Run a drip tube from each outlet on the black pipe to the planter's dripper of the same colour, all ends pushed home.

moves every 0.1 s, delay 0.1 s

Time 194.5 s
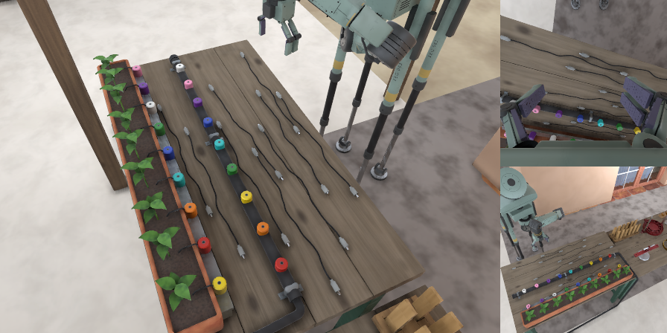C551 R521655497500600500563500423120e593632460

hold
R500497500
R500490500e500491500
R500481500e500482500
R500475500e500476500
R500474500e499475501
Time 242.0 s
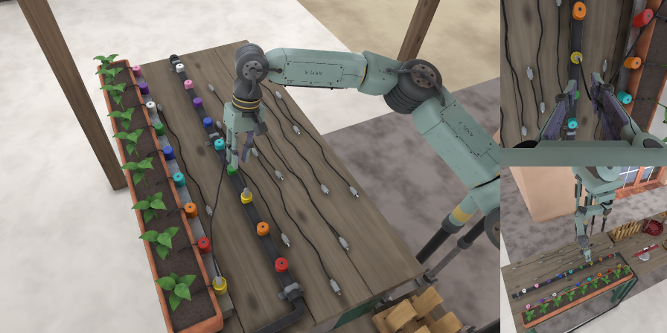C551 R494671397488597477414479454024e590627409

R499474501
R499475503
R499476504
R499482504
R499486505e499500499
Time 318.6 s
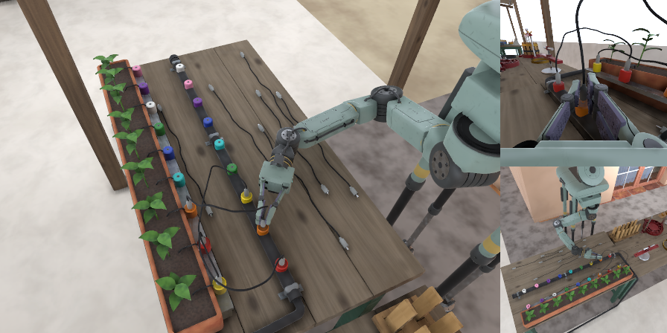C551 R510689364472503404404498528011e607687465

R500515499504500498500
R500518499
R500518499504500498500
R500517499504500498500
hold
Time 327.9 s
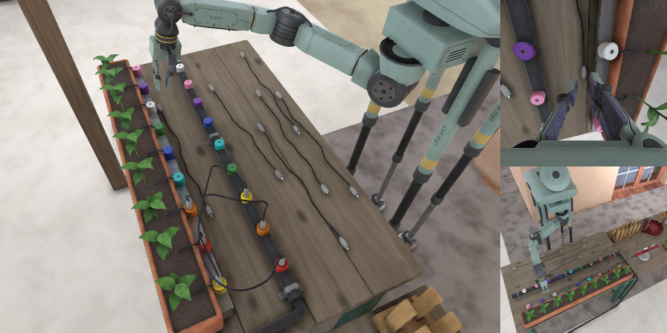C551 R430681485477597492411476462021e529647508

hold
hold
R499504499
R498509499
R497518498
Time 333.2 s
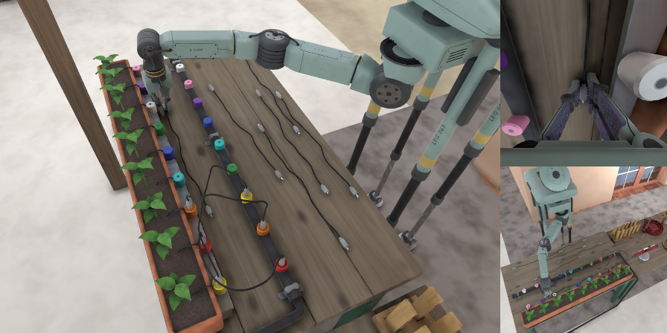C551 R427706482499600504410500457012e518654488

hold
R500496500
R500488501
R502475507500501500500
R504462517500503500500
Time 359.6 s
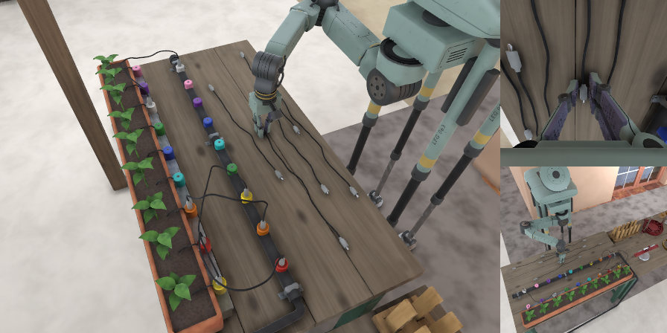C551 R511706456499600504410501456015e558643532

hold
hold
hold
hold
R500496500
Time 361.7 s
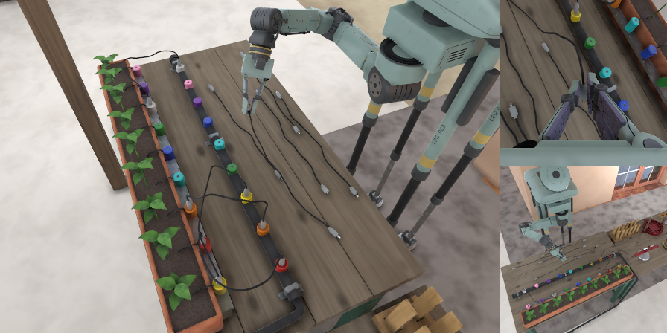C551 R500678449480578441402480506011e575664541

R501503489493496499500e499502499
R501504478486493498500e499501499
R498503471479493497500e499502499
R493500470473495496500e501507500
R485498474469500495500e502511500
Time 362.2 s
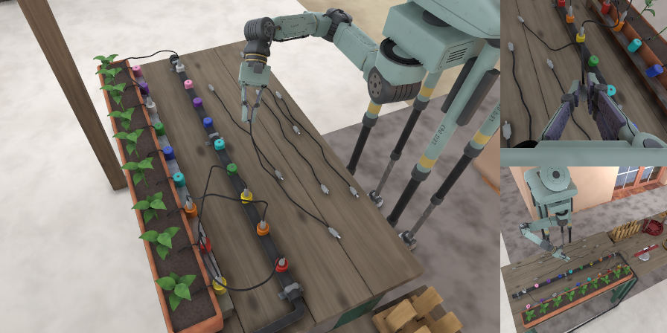C551 R500679440489564424401484501011e575664541

R474498482466507495500e504515500
R466503492466513497500e508522500
R461509502469517498500e510530499
R464514508476518500500e509534496
R472515509483515500500e508529496
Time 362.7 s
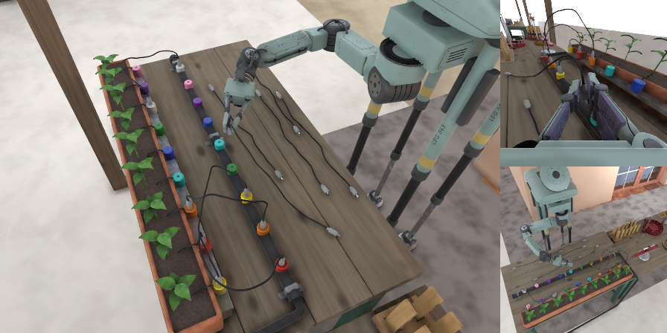C551 R485680434476516404403495523011e576673540

R482511507490510500500e506520497
R492506503496505500500e503510498
Re501504499
hold
hold
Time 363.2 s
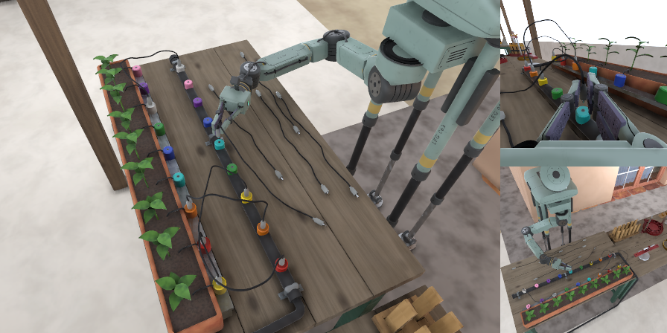C551 R479684437465504407406498535011e579682539

R500500500
hold
hold
R500504500e500500500
R500508500e501504499
R500511501e501507498
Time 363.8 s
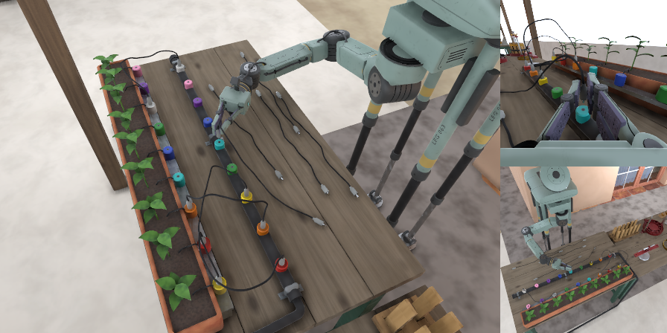C551 R479685437465504407406498535011e579683539

R500510501e500506498
R500509500e500503499
R500509499
R500510499501500500500
R499512499502500499500
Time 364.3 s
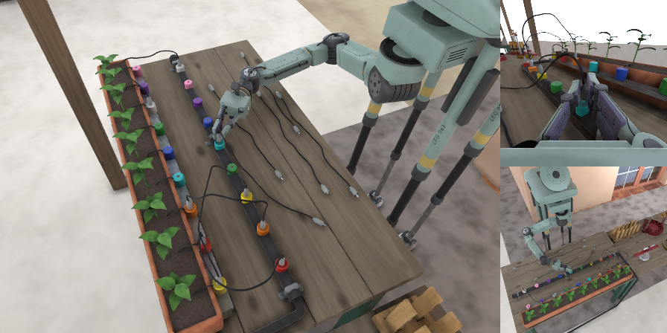C551 R479690437465504407406498535011e579685538

R499515499503500498500
R499518498504500498500
R499520498505500498500
R499521498
hold
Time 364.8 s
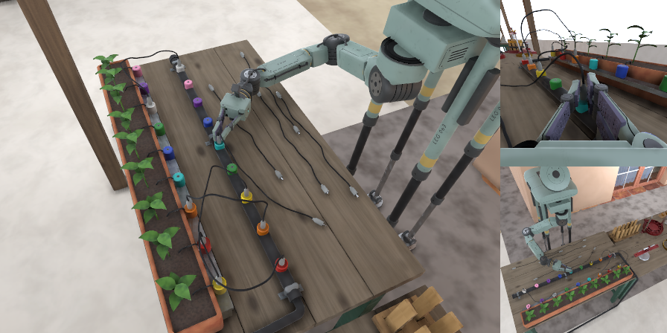C551 R479692437464504407407497536011e579686538

hold
R499511499502499498500
R499505500500499499500
R500501500
R500498500501500499500
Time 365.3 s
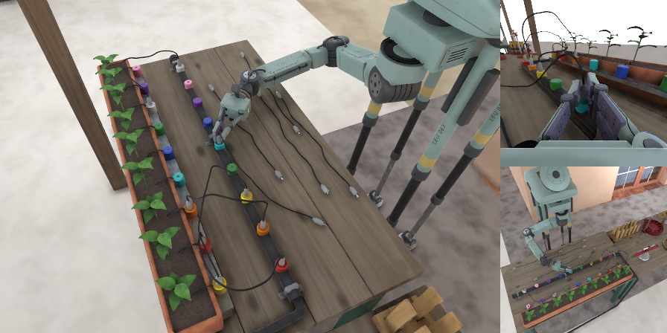C551 R479692437465503406406498535011e580688537

hold
R500498500500500500500
hold
hold
R500500500
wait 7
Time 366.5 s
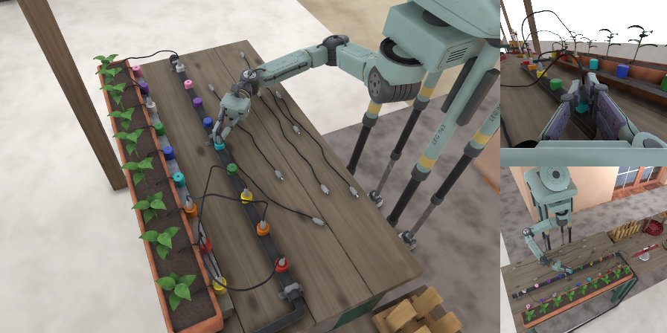C551 R479692437465504406406498535011e579687538

R500500500500500500510
hold
hold
hold
R501500501
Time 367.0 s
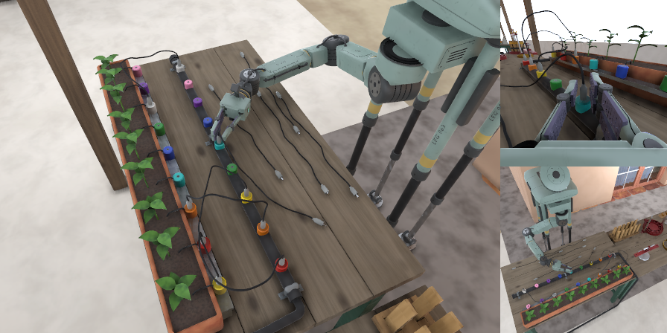C551 R479691437465504406406498535021e579687538

R503499507
R506497516499500499500
R510489529498500495500
R512481534495500488500
R510475528490501472500
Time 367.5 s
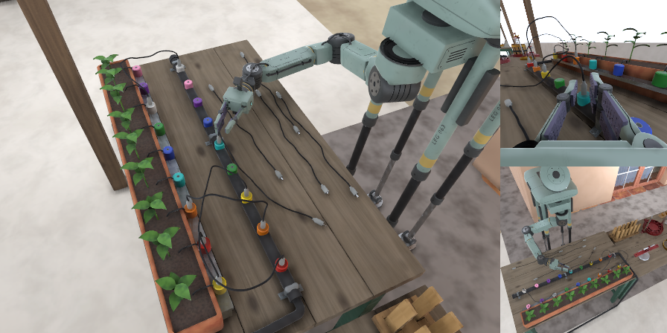C551 R482689445465504406407504535021e584686539

R506474515484501458500
R503472507481501450500e501448509
R502471505481502449500e498447505
R501467503481502449500e499445502
R501463502481502450500e500445499
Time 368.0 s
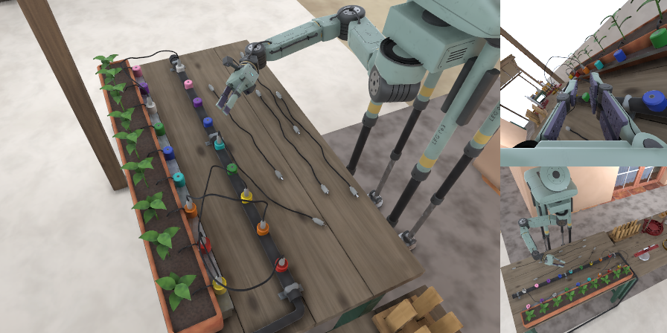C551 R484676451465504406433568528021e588664544

R500457501482502454500e500443495
R500455500485501460500e500446492
R500464500489501472500e502460492
R500477500494501485500
R500489500
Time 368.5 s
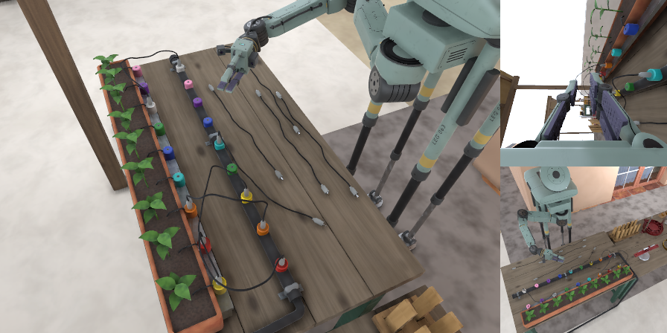C551 R484656452465504406499600505021e589636541

R500496500499500499500
hold
R500501500
hold
hold
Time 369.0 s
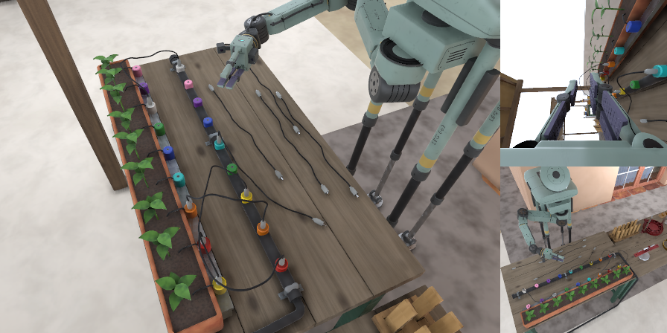C551 R485653452465504406504600503021e589634541

hold
R502501496500498499500
R504502488500496497500e492501499
R508503480501493495500e487501498
R512505473501490493500e483501497
R516506467502487491500e478499495
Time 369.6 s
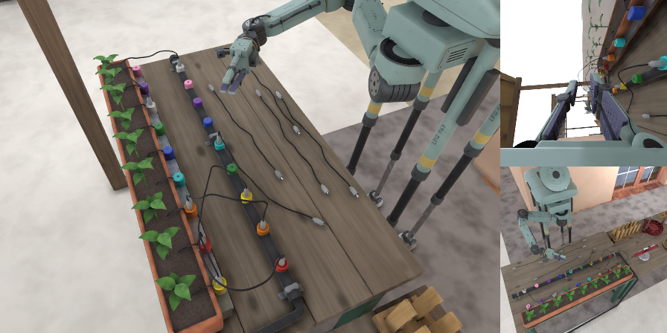C551 R487654446472506404509600504021e586634540

R520509462504485489500e474501494
R525510457506483487500e470501492
R529513455508482486500e467501490
R534515453510481484500e463500486
R537518455513480483500e460501483
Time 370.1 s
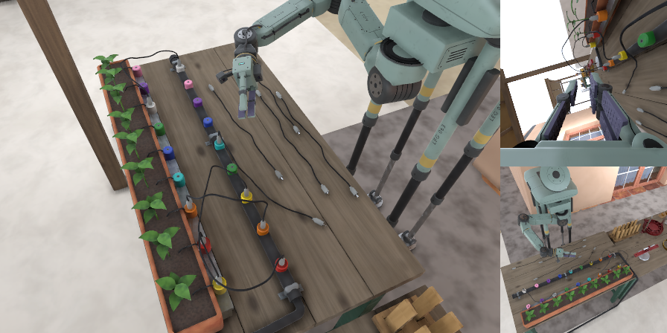C551 R497659428499516401525596516021e573635537

R541521456517480483500e459500480
R543523459521481484500e457500476
R544525463524483485500e458499473
R542526469526485487500e458499469
R541527472529486489500e458500466
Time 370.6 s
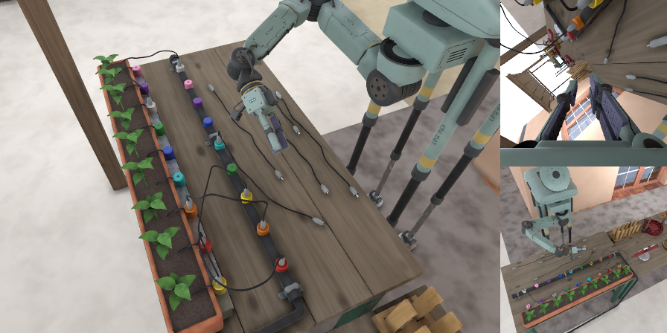C551 R518670406539540417539574554021e552635526

R538528476531489492500e459501462
R534527479532492496500e462500460
R529526482531495500500e465500458
R524524484530498504500e468500455
R519522484529501507500e471501455
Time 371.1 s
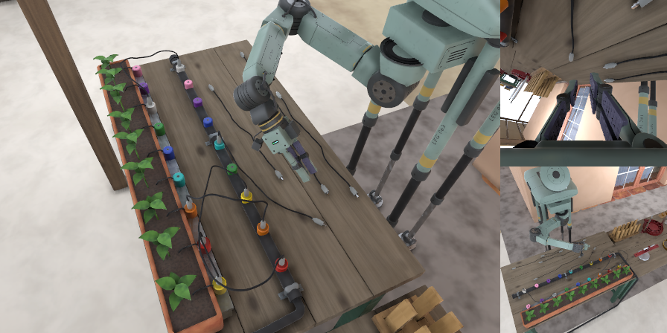C551 R538685393557571459533526591021e532636507

R515519484526503511500e475500454
R511516483522505513500e479500455
R508513482519507514500e482500456
R506510481516508515500e485500456
R505507480512509516500e488501460
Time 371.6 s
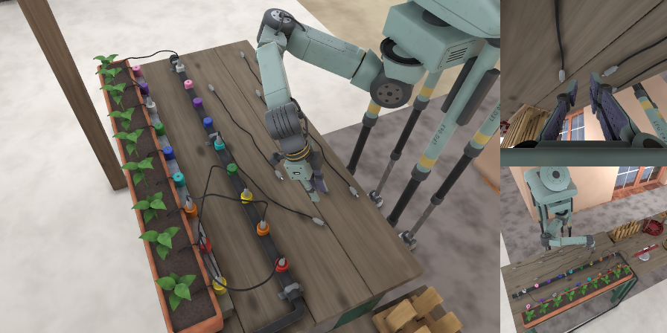C551 R544694384538592490538495592021e519636483

R504504481508509515500e492500464
R504502481506509514500e494499465
R503501483504508512500e496500471
R503500484502508511500e497500475
R503499486500507509500e498501480
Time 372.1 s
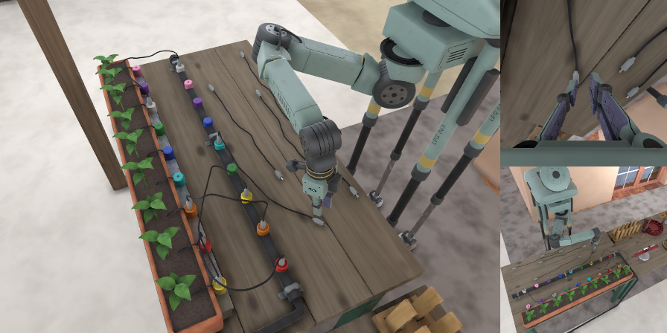C551 R546695375513599498553495585021e515636465

R502499489500505507500e499500483
R502499492500503505500e499501489
R501499496500502503500e499502494
Re499502499
hold
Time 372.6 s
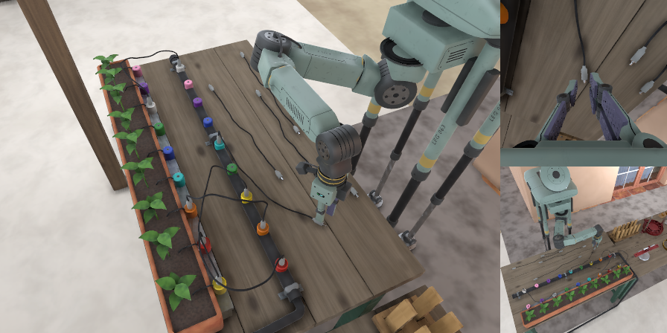C551 R547695371503600498559500581021e514637457

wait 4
R499500501
hold
hold
hold
R499502501
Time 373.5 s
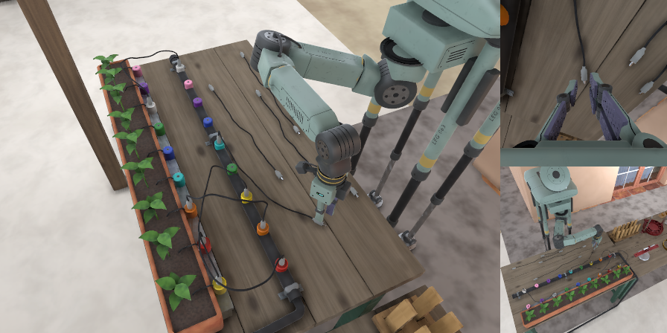C551 R547695371503600498559500581021e514637457

R497505503500499500500
R494511505500497500500
R492517506500496500500
R493521505500497500500
R496521503500498500500
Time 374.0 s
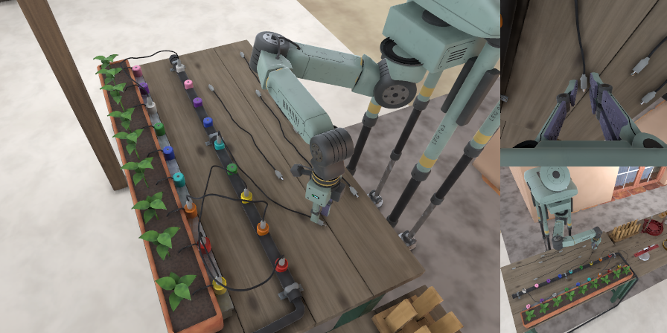C551 R545699373504600498556500583021e514639460

R499515501
R500509500
R500504500
R500503500
hold
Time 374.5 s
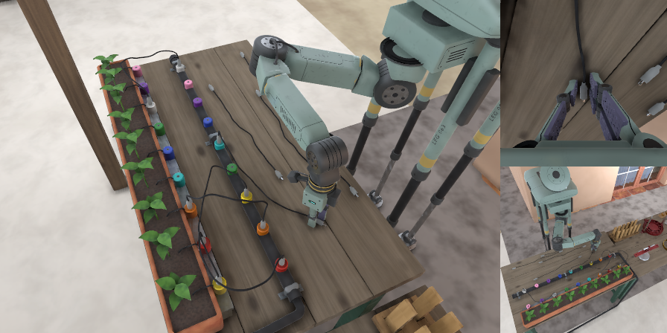C551 R544706373504600498555500584021e513643461

hold
R500501500500500500479
hold
hold
hold
hold
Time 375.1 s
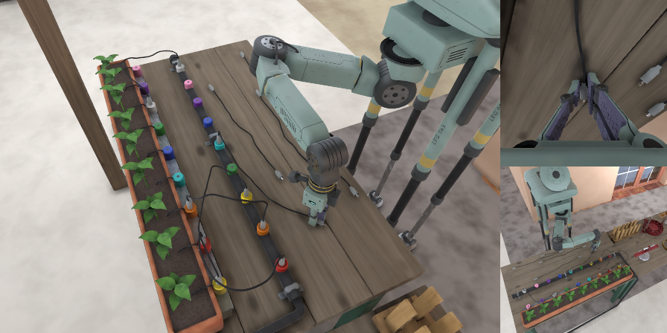C551 R544706373504600498555500584013e513643460

hold
hold
hold
R499496500
R498488500
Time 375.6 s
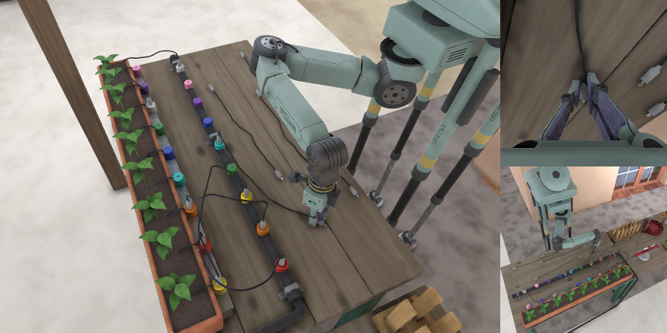C551 R544706373504600498555500584011e513643460

R492475502500499500500
R483463506500498500500
R470456510500493500500
R458455513500485500500
R450458514498476501500e503500520
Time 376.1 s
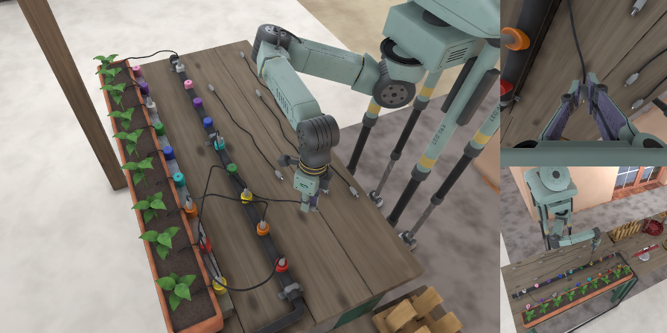C551 R537692376504600498551500586011e515637465

R445462516496470502500
R444467517493467504500e504503524
R441469517490464507500e507497527
R442472516488463510500e507501528
R441473516486462512500
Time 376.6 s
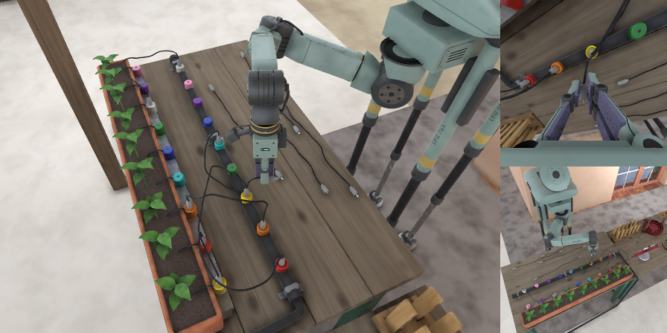C551 R507671384501599487495513599011e517637477

R439475517485462514500
R438477517484462517500
R437478517484463520500
R436480517483465522500
R439482516484470523500
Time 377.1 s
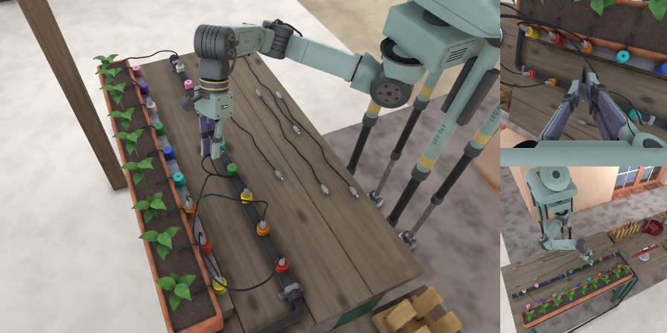C551 R475659393492591459431525568011e519645487

R442484516486474523500
R453488513489481519500
R467493508492488513500
R482496503495494508500
hold
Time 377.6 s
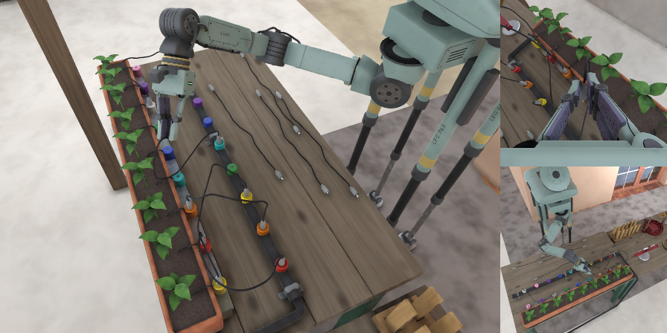C551 R452653400485577437407511535011e518653489

hold
hold
R500500500
hold
hold
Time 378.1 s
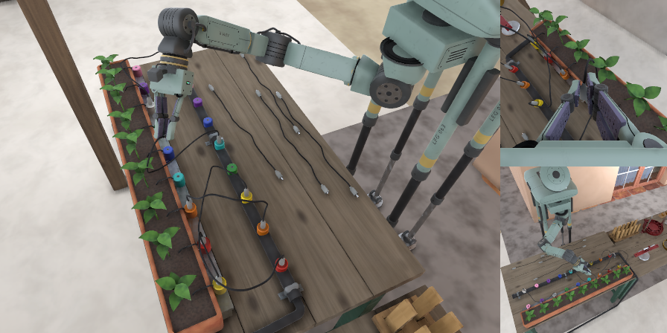C551 R451652400484576437407509534011e518654489

R501502498499498500500
R502506495497495501500e502504504
R505512490493491503500e505508511
R508517487488488505500e507513518
R511520485483486506500e510517522
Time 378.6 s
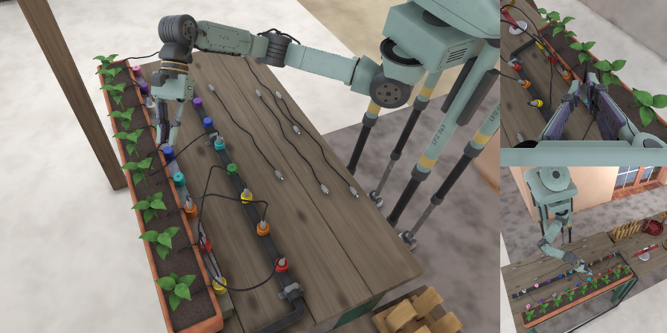C551 R452656397488571431404508525011e519655490

R512521486478487506500e513519526
R511521489475491506500e517523529
R508519494474496506500e520524530
R503517500474502506500e522523530
R498517505477507506500e523523528
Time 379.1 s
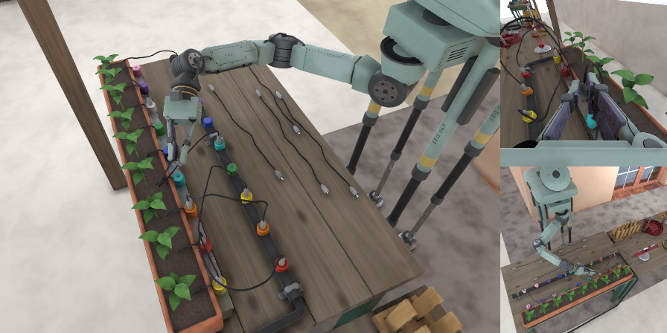C551 R457666391494538408400503508011e526665504

R495517510480510505500e522522524
R493518512483512505500e522525520
R492517513487511504500e518524514
R494513510491509504500e514519509
R496508506495505502500e508511505
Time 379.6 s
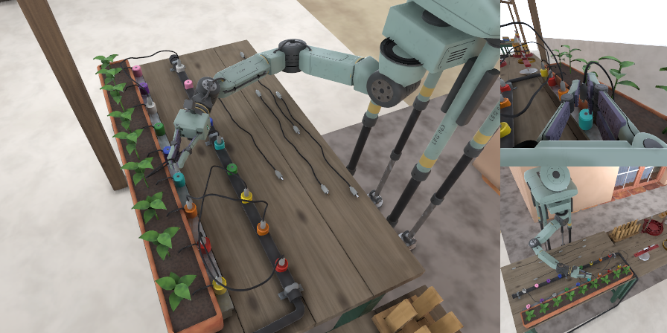C551 R454674396475507403403499525011e537677515

R499503503498503501500
hold
R500499500500500500500
hold
R500501500
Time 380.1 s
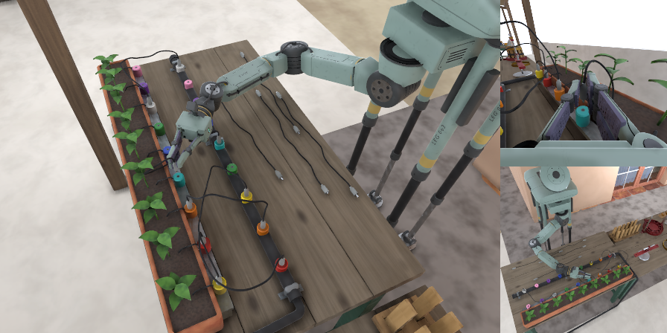C551 R454676398471504404404498529011e539680516

R500505499
R500510499
R500512499
R500511500
R500510500
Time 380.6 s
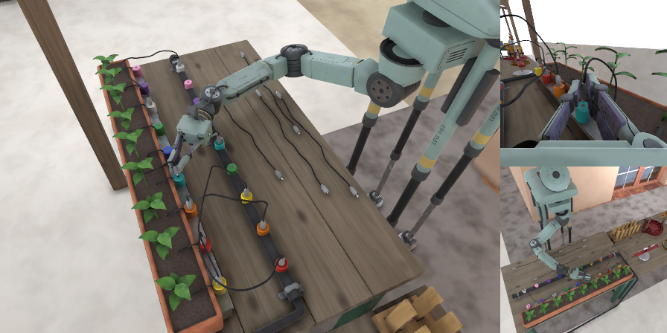C551 R454679397471504404404499529011e539682516

R500510500501500500500
R500511500502500500500
R500515499503500499500
R500518499503500499500
R499522499504500498500
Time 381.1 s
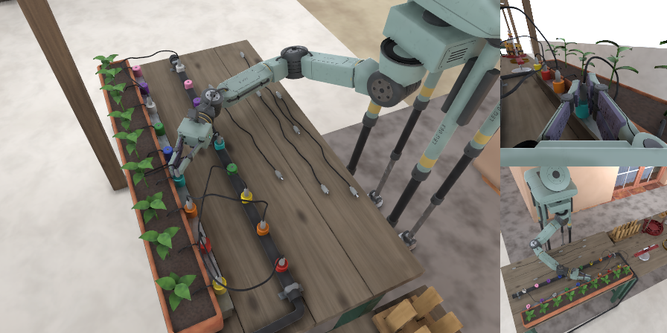C551 R454682397471504404404498529011e539684515

R499523499
R499521499
R499522498
hold
hold
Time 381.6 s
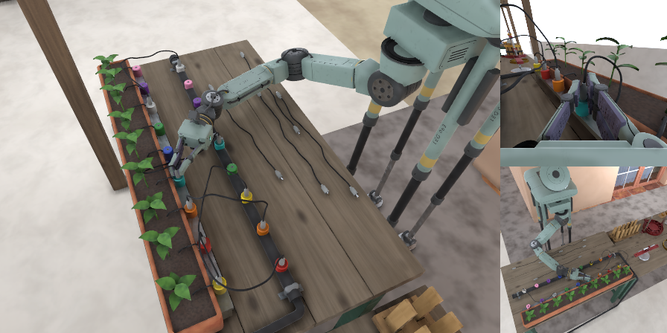C551 R454683398471503404404498529011e540686515

R499513499503499498500
R500506500501499499500
R500502500
R500499500500500499500
hold
R500499500500500500500
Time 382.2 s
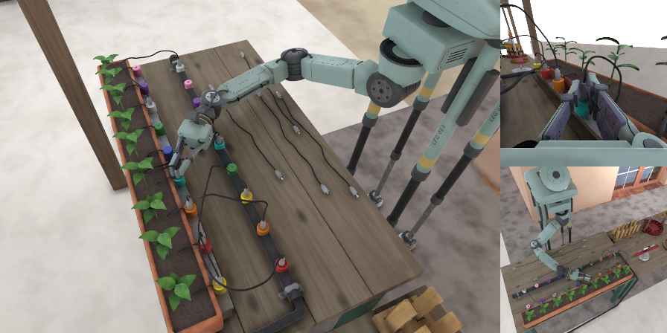C551 R454683398471504404404498529011e540686515

hold
hold
R500499500500500500510
R500499500500500500509
hold
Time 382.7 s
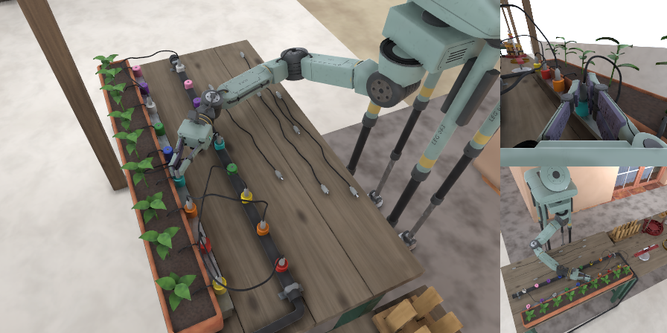C551 R454683397471504404404498529011e540685515

R500500500
hold
hold
R501499503
R503496510
R505483516502500499500
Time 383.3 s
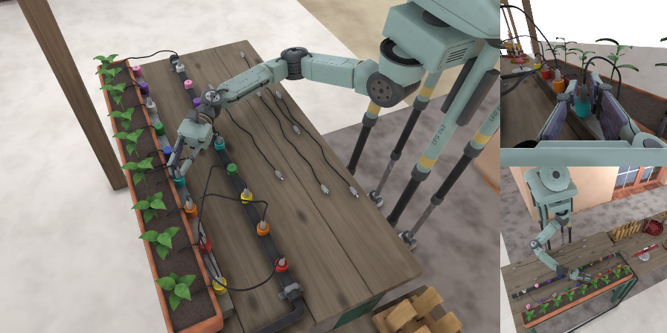C551 R454683398471504404404498529020e540685515

R506464520507500498500
R509449524512500497500e506421522
R513443530515500496500
R519450539513500496500
R526460549508500497500
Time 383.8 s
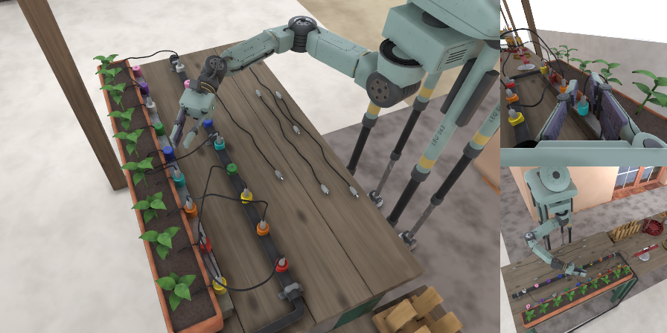C551 R458664409472519406404498529020e545658525

R529474555
R529486555501500500500
R524495546500499500500
R516499532
R509500518e514504507
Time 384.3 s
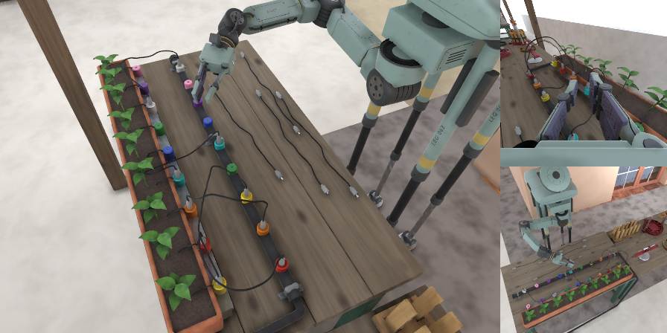C551 R471651434471527408404498529021e566647537

hold
R501501502
hold
hold
hold
